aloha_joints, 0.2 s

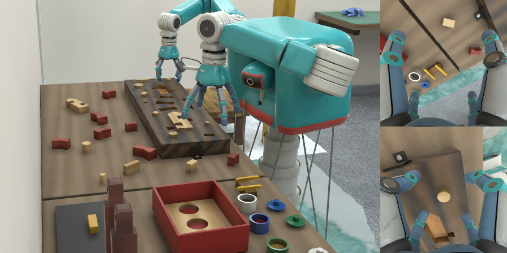R joints 101 124 -104 141 -84 77 100, 256 -455 69, 0 0 -100, -40 92 0, 89, tips 0 -50 122, 46 0 123, 0 52 122, -45 0 123. L joints 84 76 -54 114 -74 101 -31, 418 282 183, 0 0 -100, 0 -100 0, 126, tips 0 73 123, 73 0 123, 0 -73 123, -73 0 123. Torso joints 316. Base. Camera 938 1355 599, -37 -86 -36, -92 39 3
[1.466, 1.330, -0.951, 1.981, -1.295, 1.764, -0.544, 1.00, 0.000, 0.073, 0.123, 0.073, 0.000, 0.123, 0.000, -0.073, 0.123, -0.073, 0.000, 0.123, 1.761, 2.165, -1.819, 2.457, -1.465, 1.338, 1.752, 0.71, 0.000, -0.050, 0.122, 0.046, 0.000, 0.123, 0.000, 0.052, 0.122, -0.045, 0.000, 0.123, 0.316, 0.000, 0.000, 0.000]

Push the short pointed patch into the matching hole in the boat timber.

[1.467, 1.328, -0.952, 1.977, -1.296, 1.765, -0.547, 1.00, 0.000, 0.073, 0.123, 0.073, 0.000, 0.123, 0.000, -0.073, 0.123, -0.073, 0.000, 0.123, 1.841, 2.087, -1.815, 2.391, -1.410, 1.391, 1.734, 0.74, 0.000, -0.052, 0.123, 0.054, 0.000, 0.123, 0.000, 0.053, 0.123, -0.052, 0.000, 0.123, 0.316, 0.000, 0.000, 0.000]
